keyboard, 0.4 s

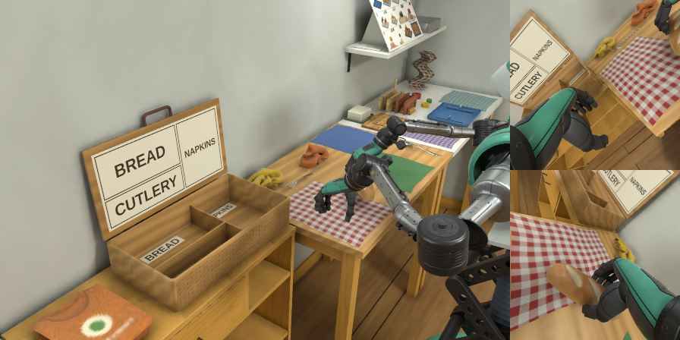R 375 832 1513, -2 100 -1, -99 -2 -11, 48, tips 15 11 124, 21 73 125, 4 74 125, -12 73 121, -28 71 110. L 234 759 1183, 0 100 0, 68 0 -73, 59, tips 15 -10 124, 21 -84 126, 4 -84 125, -12 -85 122, -27 -87 109. Base. Camera 1712, 0 46 89, 100 0 0

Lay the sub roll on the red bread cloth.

R> a42 r2 s41 e16 x16 thumb 1 2 0 index 0 -1 0 middle 1 -2 1
